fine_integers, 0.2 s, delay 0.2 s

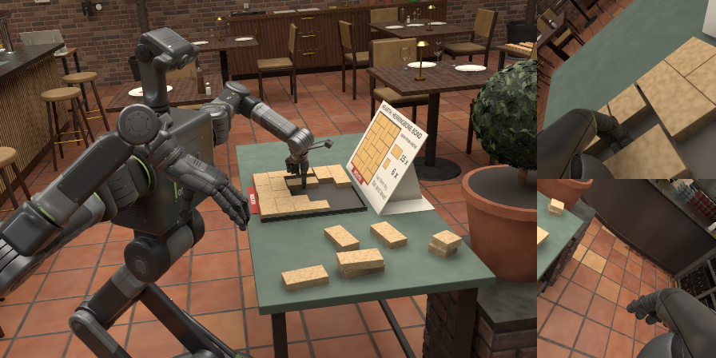R 330 -289 350, 0 0 -100, 94 35 0, 96, tips 15 -12 123, 21 106 124, 4 106 125, -13 107 122, -28 104 102. L 166 578 28, 0 0 -100, 52 -86 0, 51, tips 15 -13 125, 24 -79 125, 7 -79 125, -11 -43 56, -22 -42 51. Base. Camera 784 -969 783, -40 82 -41, 91 41 -7
32961,-28876,34993,17943,25772,71,9600,1494,-1204,12306,2111,10566,12424,395,10634,12532,-1255,10669,12162,-2815,10436,10223,16629,57801,2795,30234,8385,60,5082,1530,-1323,12465,2426,-7895,12523,683,-7916,12515,-1054,-4255,5604,-2195,-4171,5054,0,0,0

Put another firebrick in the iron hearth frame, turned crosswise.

32946,-28934,34985,17943,25771,74,9600,1492,-1200,12307,2112,10562,12425,393,10631,12533,-1256,10666,12164,-2816,10434,10224,16617,57799,2687,30358,8275,24,5327,1520,-1155,12466,2422,-8077,12523,696,-8096,12533,-1075,-4278,5579,-2154,-4170,5048,4,-3,3
